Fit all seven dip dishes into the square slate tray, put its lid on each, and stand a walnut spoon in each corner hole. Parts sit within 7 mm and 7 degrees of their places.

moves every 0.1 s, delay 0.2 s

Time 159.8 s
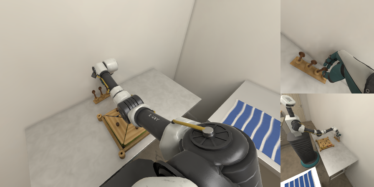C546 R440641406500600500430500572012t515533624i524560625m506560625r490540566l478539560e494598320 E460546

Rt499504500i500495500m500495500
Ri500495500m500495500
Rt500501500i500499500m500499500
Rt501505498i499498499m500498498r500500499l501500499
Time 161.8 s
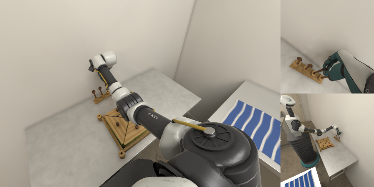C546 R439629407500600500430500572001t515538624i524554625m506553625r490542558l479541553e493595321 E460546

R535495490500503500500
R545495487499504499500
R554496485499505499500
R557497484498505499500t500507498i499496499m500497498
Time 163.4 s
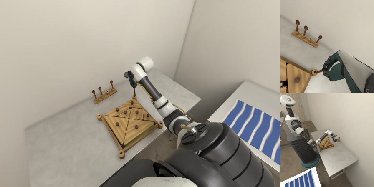C546 R492631393503600496443505582001t515537624i523554625m506552625r490542558l479541552e544617315 E460546

R500501498500500504500t501507499i500496499m500497499
R500502498t501507498
R500503498
R499503498r500501499
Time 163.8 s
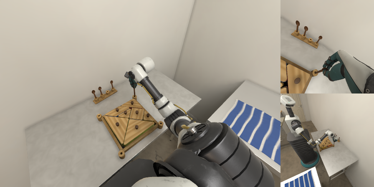C546 R492631393500600496442503582001t515537624i523554625m506553625r490542558l479541553e546617315 E460546

R499503499
hold
R500499499
hold
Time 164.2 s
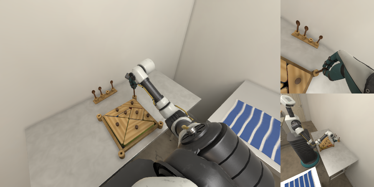C546 R492633393499600496442503582001t516538624i524554626m507553625r490542558l479541552e546618314 E460546

hold
R500503498
R500509498
R500513499
R500512499
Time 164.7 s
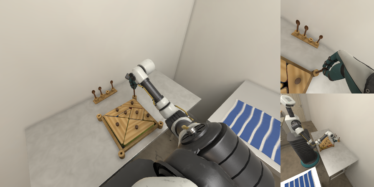C546 R492634393499600496442503582001t516538624i524554626m507553625r490543557l479541552e546618314 E460546

R499509499
R499506498t500505499
Rt500502500i500499500m500499500
Rt500499500i500501500m500501500
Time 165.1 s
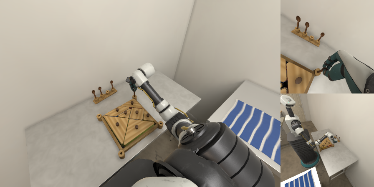C546 R492640393499600496442503582001t516538624i524554626m507553625r490543557l479541552e546619312 E460546

R500497499t500497500i500504500m500503500
Rt500495500i500506500m500505500
Rt500493500i500508500m500510500r500498503l500499502
R499496499t500497500m500508500r500498504
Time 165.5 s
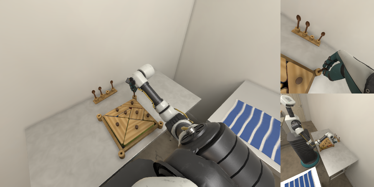C546 R492641392499600496442503582004t516536625i524555626m507554626r490543557l479541552e546620311 E460546

R499487499m500504500r500499503l500499505
R498477500t500499500i499502500m500502500r500500502
R491471503r500500502l500499504
R481473508500498500500r500500502l500500502
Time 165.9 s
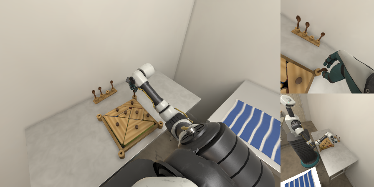C546 R492639393499600496442503582018t515531625i524563626m507563626r490541561l478540555e546619312 E460546

R464482516501496500500r500500502
R450490523502494500500r500500502l501500501
R441497527502494500500r500500502
R441500528502494499500
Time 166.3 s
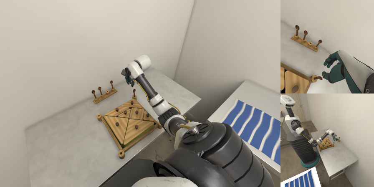C546 R484629397499600497440502580020t515530625i523564626m507564626r490541563l478539559e534616317 E460546

R446502525502494499500r500500501
R453503522502495500500
R465504515502496500500
R476503510502497500500
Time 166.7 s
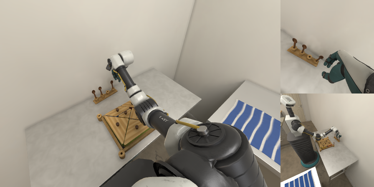C546 R461629408500600498433502574020t515530625i523564626m507564626r490541565l479539560e509604323 E460546

R488501505
R496499501
hold
hold
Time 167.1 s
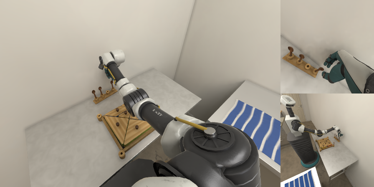C546 R450631414501600499430501571020t515530625i523564626m507564626r490541566l479539560e499594325 E460546

R500499498
hold
hold
R500499498
hold
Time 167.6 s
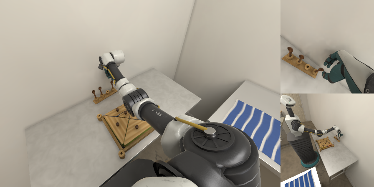C546 R450631414500600500430500571020t515530625i523564626m507564626r490541566l479539560e499594325 E460546

hold
hold
R497503501
R495509503501500501500
R496514503
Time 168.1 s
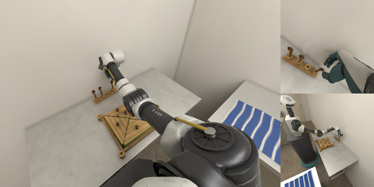C546 R450631414500600500430500571020t515530625i523564626m507564626r490541566l479539560e499594325 E460546

R498516500t500505500i500494500m500494500
R500515499
R500512498t500505500i500493500m500494500
R500506498t499505500i500493500m500494500
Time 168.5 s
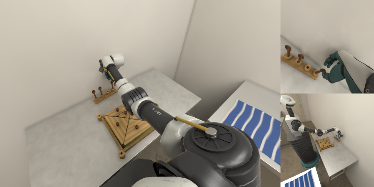C546 R448637415499600500430499571018t515531625i523563626m507563626r490541566l479539560e498592326 E460546

Rt499505500i500493500m500494500
Rt500505500i500494499m500494499
Rt500503499i500497499m500498499
Rt501507497i499497498m499497498r500500499l500500499
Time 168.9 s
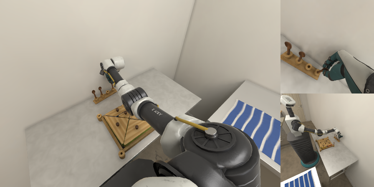C546 R448641415499600500430499571003t515537625i524554626m507555626r490541566l479539560e498592326 E460546

Rt501510496i499496498m499496497r500500497l500500497
Rl501500497
Ri499495498r500500497
Rr500500497l501501497
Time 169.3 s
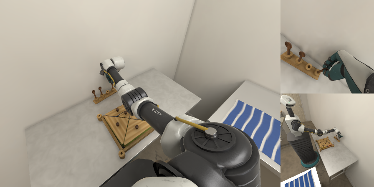C546 R448641415499600500430499571001t515538624i524553626m506554625r490541564l479539558e498592326 E460546

R500496498
R500490498r500500497l500500498
R500483498r499500497l500500498
R501479498
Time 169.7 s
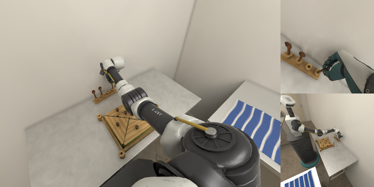C546 R448641415499600500430499571000t515538624i524553625m506554625r491541560l479540555e498593325 E460546

R501478498
R500478498r500501498l500501498
R500480499
R500487499
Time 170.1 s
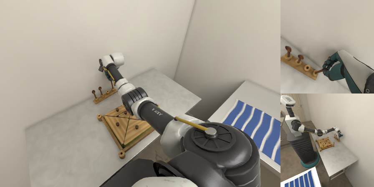C546 R448634415499600500430499571000t515538624i524553625m506554625r490540558l479540553e498592326 E460546

Rr500502499l500501499
hold
hold
hold
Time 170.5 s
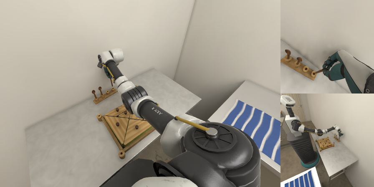C546 R448629415499600500430499571000t515538624i524553625m506554625r490542556l478541551e498591326 E460546

hold
hold
R500497497
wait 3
B497501495
B489504482
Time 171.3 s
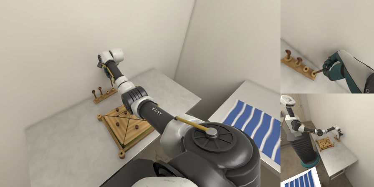C546 R448629415499600500430499571000t515538624i524553625m506554625r490543556l478542551e498591326 E460546

B478508464
B468511449
B463513441
B464513442
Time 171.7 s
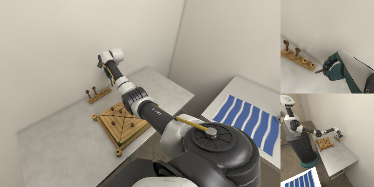C547 R449630413500600500430500571000t515538624i524553625m506554625r490543556l478542551e497592325 E460546

R499499499 B469512450
B479508465
B490504483
hold
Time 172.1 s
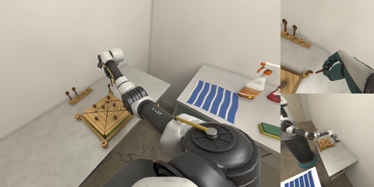C546 R447628416499600501430499571000t515538624i524553625m506554625r490543556l478542551e494592329 E460546

hold
hold
hold
hold
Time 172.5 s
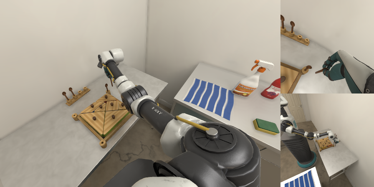C547 R448630415499600500430500571000t515538624i524553625m506554625r490543556l478542551e498591326 E460546

hold
hold
hold
R506497492t502509497i498494498m500496499
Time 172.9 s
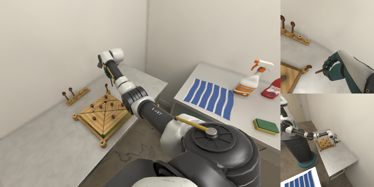C546 R448629415499600501430499571000t515538624i524553625m506554625r490543556l478542551e498592327 E460546

R514494482500499500500
R523494472500498500500
R529493466500497500500
R534495460499497499500
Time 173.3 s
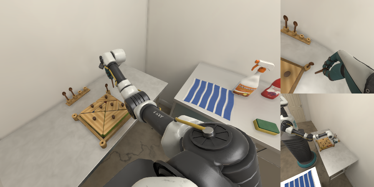C546 R452628410499600501429499571000t515538624i524553626m506554626r490543556l478542551e501597324 E460546

R538496456499496499500
R540498453499496500500
R540499452499496500500
R541501451499496499500
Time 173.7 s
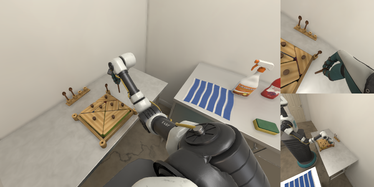C546 R467627394500600501426499567000t515538624i524553626m506553626r490543556l478542551e515613317 E460546

R541503452499496499500
R538504455499496500500
R533505460498497500500
R525505468498497500500
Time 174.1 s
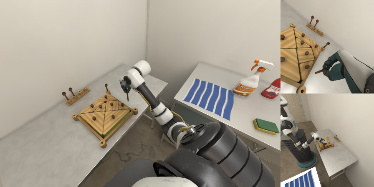C546 R484628375500600501423500564000t515538624i524553626m506553626r490543556l478542551e541622309 E460546

R516505478
R507503488499499500500
hold
hold
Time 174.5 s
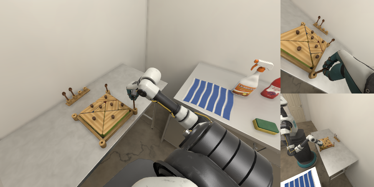C546 R493631364500600500421500561000t515538624i524553626m506553626r490543556l478542551e568616305 E460546

hold
R500499500
hold
hold
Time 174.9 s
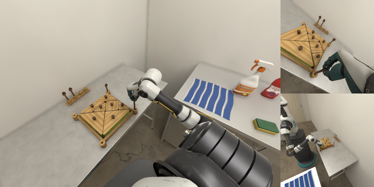C546 R493631363500600499421501561000t515538624i524553626m506553626r490543556l478542551e571615305 E460546

hold
hold
R497499500
hold
R498499500
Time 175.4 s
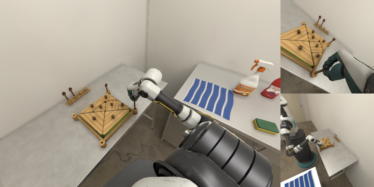C546 R494631363500600499421501561000t515538624i524553626m506553626r490543556l478542551e571614305 E460546

hold
hold
R501502498503500500500
R502504497506500501500
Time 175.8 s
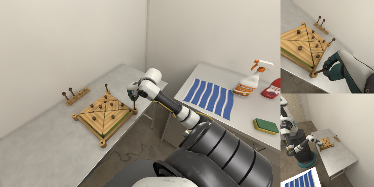C546 R493631363500600499421501561000t515538624i524553626m506553626r490543556l478542551e570615305 E460546

R501504497
R500503498
R499504499
R499504499
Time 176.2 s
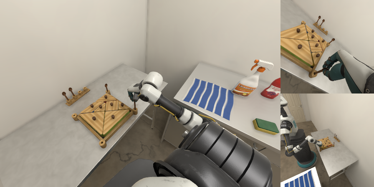C546 R494633363499600504421497561000t515538624i524553626m506553626r490543556l478542551e573615303 E460546

R498502499
Rt500508498i499496499m500495498
hold
hold
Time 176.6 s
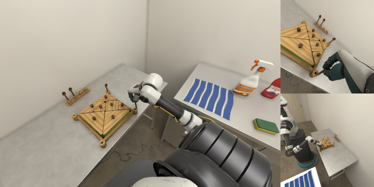C546 R494634363499600504421497561000t516539624i523552625m506554626r490543556l478542551e573616301 E460546

hold
R499494500
R499489499
R499491499
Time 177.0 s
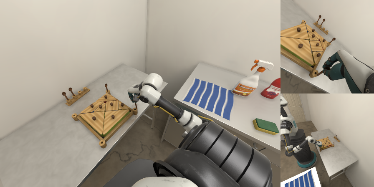C546 R494634363499600504421497561000t515539624i524552626m507554626r490543556l478542551e573616301 E460546

hold
hold
R499499500497500503500
R499499500495500506500
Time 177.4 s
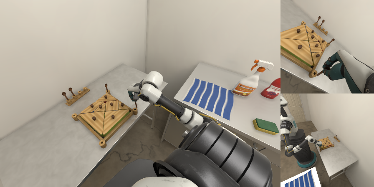C546 R494632363499600504421497561000t515539624i524552626m507554626r490543556l478542551e574614303 E460546

R500499501494500508500
R500499500494500508500
hold
Rm499494496
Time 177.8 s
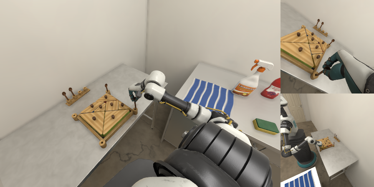C546 R494632363491600497421494561000t515539624i524552626m507554626r490543556l478542551e581606306 E460546

hold
hold
hold
R499502500501500501500
